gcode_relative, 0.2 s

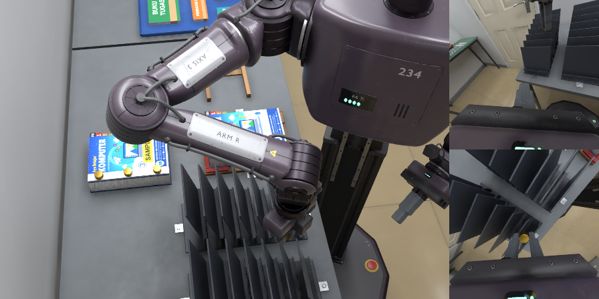R 284 -98 201, 1 1 -100, -90 43 0, 20. L 154 126 187, 75 -43 -51, -63 -69 -36, 0. Base. Camera 823 -55 1252, -55 -18 -82, -32 95 0

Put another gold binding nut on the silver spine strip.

T1 G91 G1 X-11.1 Y35.0 Z-6.4 A-0.3 B0.6 C7.5 S0.4
T2 G91 G1 X-0.1 Y0.8 Z-0.1
